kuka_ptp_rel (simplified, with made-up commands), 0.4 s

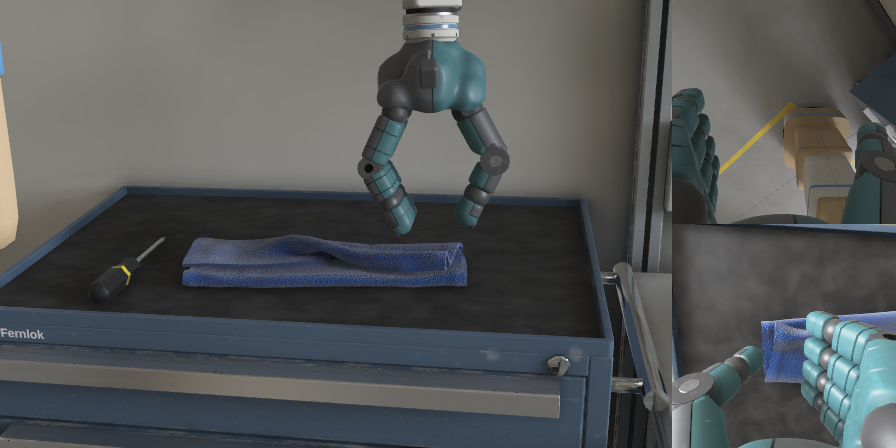R joints -40 95 85 105 -62 -69, 189 -692 87, -14 9 -99, 67 74 -3, 44, tips 0 -36 180, 43 33 184, 14 33 184, -14 33 184, -43 33 184. L joints 49 13 57 15 -104 97, 651 242 99, 0 0 -100, 0 -100 0, 156, tips 0 97 180, 43 -93 183, 14 -93 183, -14 -93 183, -43 -93 183. Torso joints 728. Camera -586 -41 407, 79 -53 -32, -56 -82 -3

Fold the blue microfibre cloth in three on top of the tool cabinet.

R: PTP_REL {A1 -8.97, A2 1.31, A3 2.86, A4 6.56, A5 13.85, A6 -4.89}
R: GRIP(43.7)
